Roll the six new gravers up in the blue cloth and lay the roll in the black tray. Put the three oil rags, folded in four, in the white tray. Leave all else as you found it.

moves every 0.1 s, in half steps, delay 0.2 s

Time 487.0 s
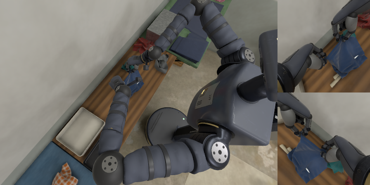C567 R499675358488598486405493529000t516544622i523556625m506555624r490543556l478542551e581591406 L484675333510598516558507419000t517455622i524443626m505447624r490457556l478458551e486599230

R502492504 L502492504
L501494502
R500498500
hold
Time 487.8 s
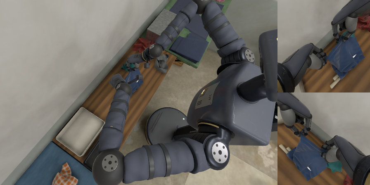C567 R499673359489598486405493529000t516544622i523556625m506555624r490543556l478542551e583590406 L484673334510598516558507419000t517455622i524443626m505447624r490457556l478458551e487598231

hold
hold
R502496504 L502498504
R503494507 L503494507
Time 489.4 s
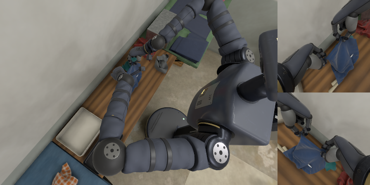C567 R502666368488598486405493529000t516544622i523556625m506555624r490543556l478542551e592588410 L487667342510598516558507419000t517455622i524443626m505447624r490457556l478458551e487594239

L502496504
hold
R500498500
hold
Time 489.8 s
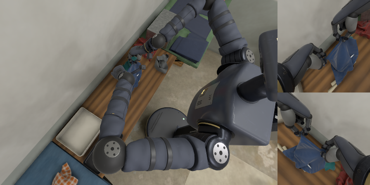C567 R502666369489598486405493529000t516544622i523556625m506555624r490543556l478542551e592588411 L487666343510598516559507419000t517455622i524443626m505447624r490457556l478458551e487593240

hold
R494498501 L494498501
R487494499 L487494499
R482490499 L480490500
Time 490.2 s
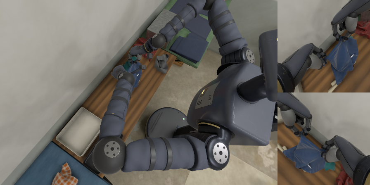C567 R502666369488598486405493529000t516544622i523556625m506555624r490543556l478542551e592588410 L486666343510598516558507419000t517455622i524443626m505447624r490457556l478458551e487593240

R476488499 L476488499
R473488498 L473488498
R471488499 L471490497
R470490500 L469490498
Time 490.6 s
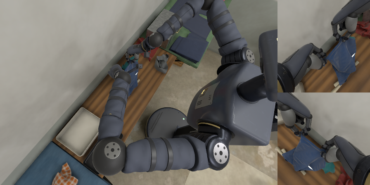C567 R497663369489598486405493529000t516544622i523556625m506555624r490543556l478542551e589586408 L481663343510598516558507419000t517455622i524443626m505447624r490457556l478458551e487592239

R471492497 L470492500e502492499
R471494499 L471494499e502494504
R471496499 L473496498501500502500e501498497
R471500499499500503500 L471498497
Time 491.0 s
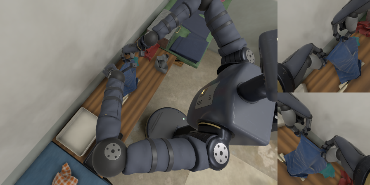C567 R490662368489598486405493529000t516544622i523556625m506555624r490543556l478542551e584586406 L475662343510598516558507419000t517455622i524443626m505447624r490457556l478458551e487591239

R471500497 L470500496
R471500497502500504500e476500484 L468500496503500501500
R468498496 L469500498
R468498496502500504500 L468500496503500503500
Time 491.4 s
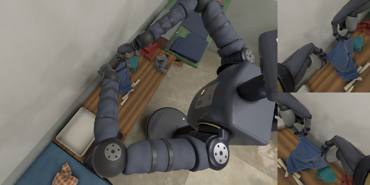C567 R483662368487598486405492529000t516544622i523556625m506555624r490543556l478542551e579587403 L468662342509598517558508419000t517455622i524443626m505447624r490457556l478458551e487592238

R468500496502500504500 L468500496503500503500
R469500498502500506500 L470500496503500503500
R472500497 L471500497503500503500
R476500495500502504500 L474500496503498503500
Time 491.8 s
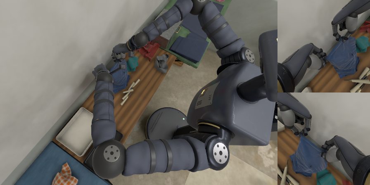C567 R476662367484598487405489529000t516544622i523556625m506555624r490543556l478542551e575588400 L461662341507598519558511419000t517455622i524443626m505447624r490457556l478458551e487594237

R479498496500502504500 L479498496
R484500498502500504500 L484498498503500501500
R489500500 L488500498
R496500500 L494500501
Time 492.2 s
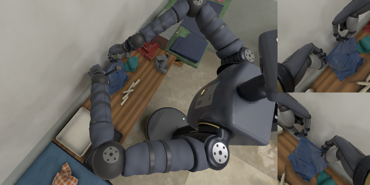C567 R471662366482598488405486529000t516544622i523556625m506555624r490543556l478542551e572590398 L456662341506598521558514420000t517455622i524443626m505447624r490457556l478458551e486596236

hold
hold
L502500499
hold
hold
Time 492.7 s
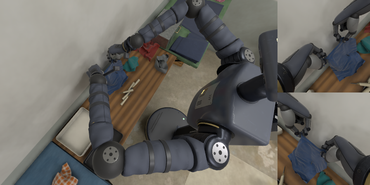C567 R470662366481597488405486529000t516544622i523556625m506555624r490543556l478542551e571590397 L455662341506598521558514420000t517455622i524443626m505447624r490457556l478458551e486596236

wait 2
R497498497 L497498497
R493498494 L495498493
R492498491 L492498491
R491496489 L491496489e501496493
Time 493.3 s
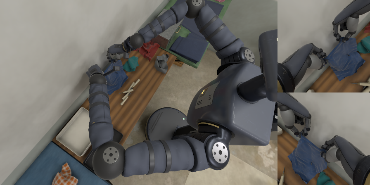C567 R469661366481597488405486529000t516544622i523556625m506555624r490543556l478542551e571590397 L454661340506598521558514420000t517455622i524443626m505447624r490457556l478458551e486596236

R488494488 L488496488e501496493
R487494486 L488494488
R487494486 L487494486
R487494486e487492484 L487492486
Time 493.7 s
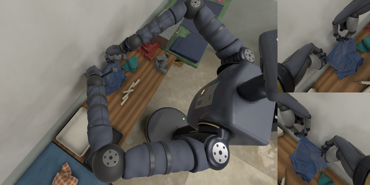C567 R467660363481598488405486529000t516544622i523556625m506555624r490543556l478542551e568590395 L452661337506598521558514420000t517455622i524443626m505447624r490457556l478458551e487596234

R489494485 L489492485
R490492487 L490492487
R493492488 L490494487
R491492489 L491492489
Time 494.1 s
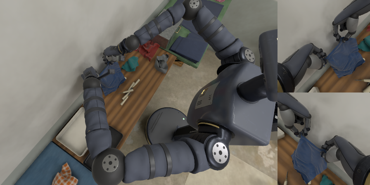C567 R464659360481598488405486529000t516544622i523556625m506555624r490543556l478542551e566589392 L449659334506598521558514420000t517455622i524443626m505447624r490457556l478458551e487596231

R491490489 L493490488
R493488488e494506496 L493490488
R494486487e496510500 L494488487
R495486489e495508498 L493484490
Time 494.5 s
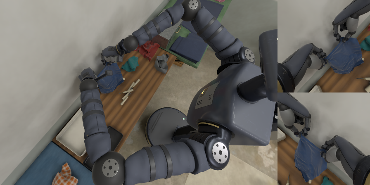C567 R462657357481598488405486529000t516544622i523556625m506555624r490543556l478542551e564590390 L447657331506598521558514420000t517455622i524443626m505447624r490457556l478458551e487597229

R493484490e496502495 L493482490
R493484490 L493482490
R493484490 L495482489
R495484489 L495484489
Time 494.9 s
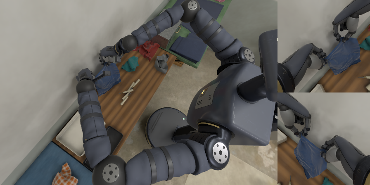C567 R461654355481598488405486529000t516544622i523556625m506555624r490543556l478542551e563590389 L446654329506598521558514420000t517455622i524443626m505447624r490457556l478458551e488596227

R496484491 L496488491
R497486493 L495488493
R496490495 L496490495
R497492497 L498494496
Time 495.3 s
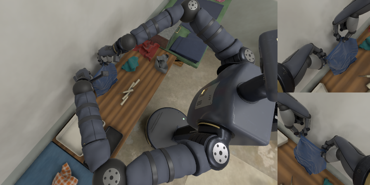C567 R460650353482598488405486529000t516544622i523556625m506555624r490543556l478542551e563589388 L445651327506598521558514420000t517455622i524443626m505447624r490457556l478458551e488596225

L499496498
hold
hold
hold
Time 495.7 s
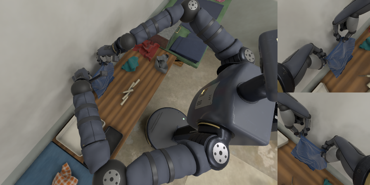C567 R460649352481598488405486529000t516544622i523556625m506555624r490543556l478542551e562589387 L444650326506598521558514420000t517455622i524443626m505447624r490457556l478458551e488596224

hold
hold
hold
hold
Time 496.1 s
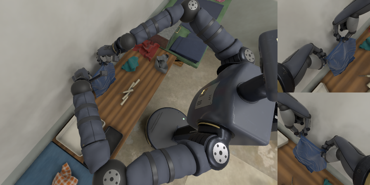C567 R460650352481597488405486529000t516544622i523556625m506555624r490543556l478542551e562589387 L444650326506598521558514420000t517455622i524443626m505447624r490457556l478458551e488596224

hold
hold
hold
hold
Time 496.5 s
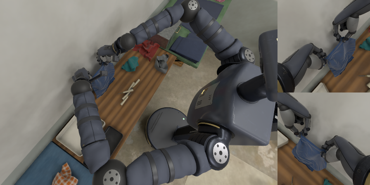C567 R460650352481597488405486529000t516544622i523556625m506555624r490543556l478542551e562589387 L444650326506598521558514420000t517455622i524443626m505447624r490457556l478458551e488596224

hold
hold
hold
hold
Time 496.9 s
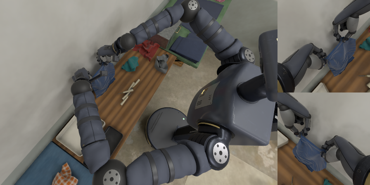C567 R460650352481597488405486529000t516544622i523556625m506555624r490543556l478542551e562589387 L444650326506598521558514420000t517455622i524443626m505447624r490457556l478458551e488596224

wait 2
R516496497 L516498497
R534494494499500498500 L534494494e507482486
R548492490498500496500 L548490490497500499500
R558490488498500496500e528474520 L559488490497500497500
R564488488498500496500e535468522 L565490489497500497500
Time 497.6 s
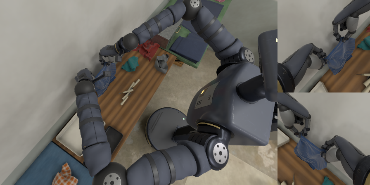C567 R466649351483598487405487529000t516544622i523556625m506555624r490543556l478542551e566586390 L451649325506598520558513420000t517455622i524443626m505447624r490457556l478458551e490593222

R571492487499500494500 L568490486497500497500
R572494485499500494500 L572492485495500498500
R572492485498500494500 L572492486497500497500
R570496485e534480518 L570496485496500495500e510486483
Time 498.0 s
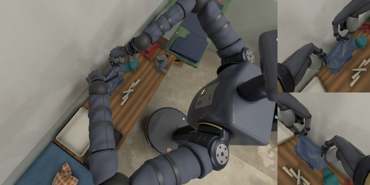C567 R481647348485598487405490530000t516544622i523556625m506555624r490543556l478542551e574581395 L466647322508598518559510420000t517455622i524443626m505447624r490457556l478458551e492589216

R565498485498498494500 L566498487e510484487
R564500486 L564498488497502497500
R564500488500500496500 L564500486497502497500
R564500488499500494500 L566502487497500497500
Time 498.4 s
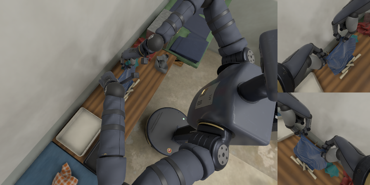C567 R496646345488598485405493529000t516544622i523556625m506555624r490543556l478542551e581577400 L481646319510598516559507419000t517455622i524443626m505447624r490457556l478458551e494586213

R565502485498500494500e529488512 L566502487495500498500
R564504486498500496500e528488510 L564502488497500497500
R561502485498500496500e525490509 L564502486497500497500
R558504482499500494500 L558504484497500497500
